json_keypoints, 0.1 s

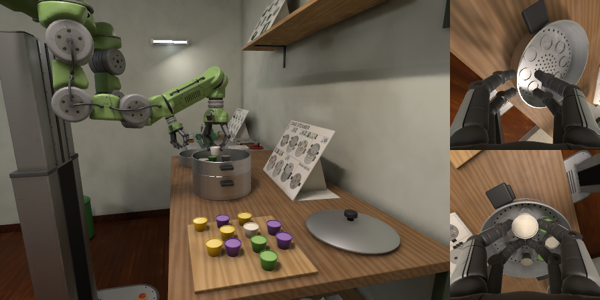R 511 -75 1045, -1 -1 -100, -91 42 0, 35, tips 19 -25 146, 18 26 147, -18 8 147, -18 -8 147. L 391 529 942, 35 -22 -91, 77 -48 41, 29, tips 18 23 146, 18 -23 146, -18 -23 146, -18 23 147. Base. Camera 365 -1035 1242, 18 96 -21, 98 -19 -2
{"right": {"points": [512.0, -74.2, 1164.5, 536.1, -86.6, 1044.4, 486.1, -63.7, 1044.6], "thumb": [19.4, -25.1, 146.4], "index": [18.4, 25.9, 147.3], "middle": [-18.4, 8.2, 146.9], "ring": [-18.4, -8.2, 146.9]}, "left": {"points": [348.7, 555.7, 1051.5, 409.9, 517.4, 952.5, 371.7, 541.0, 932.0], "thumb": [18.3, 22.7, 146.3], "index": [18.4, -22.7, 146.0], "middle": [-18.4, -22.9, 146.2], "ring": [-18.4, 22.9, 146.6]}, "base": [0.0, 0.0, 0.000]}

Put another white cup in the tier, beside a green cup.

{"right": {"points": [513.9, -66.9, 1155.9, 532.0, -75.3, 1035.8, 495.3, -58.4, 1035.9], "thumb": [19.3, -17.5, 144.1], "index": [18.4, 14.4, 144.4], "middle": [-18.4, 8.0, 146.8], "ring": [-18.4, -8.0, 146.8]}, "left": {"points": [348.3, 555.2, 1052.0, 409.5, 517.0, 953.0, 371.4, 540.5, 932.6], "thumb": [18.3, 22.6, 146.3], "index": [18.4, -22.1, 146.0], "middle": [-18.4, -23.2, 146.2], "ring": [-18.4, 23.1, 145.9]}, "base": [0.1, -0.1, 0.000]}
